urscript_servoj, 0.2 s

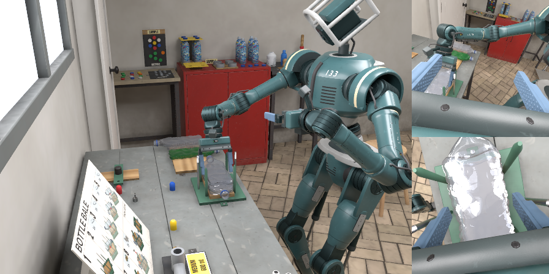R joints 62 15 -61 73 -110 80 -32, 548 2 82, 7 40 -92, 99 -17 0, 93. L joints 30 46 2 104 -51 88 -50, 407 216 343, -1 -99 -16, -100 2 -4, 110. Torso joints 441. Base. Camera 1054 1232 728, -33 -87 -36, -93 36 -2
servoj([1.0757, 0.2572, -1.0587, 1.2754, -1.9280, 1.3949, -0.5608]) # right
rq_move(40) # right
servoj([0.5262, 0.7997, 0.0356, 1.8144, -0.8946, 1.5352, -0.8800]) # left
rq_move(0) # left
set_torso([0.441])
set_base([0.000, 0.000, 0.0000])

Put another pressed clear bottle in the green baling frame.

servoj([1.0915, 0.2630, -1.0522, 1.3015, -1.9286, 1.4132, -0.5134]) # right
set_base([0.000, 0.000, 0.0001])
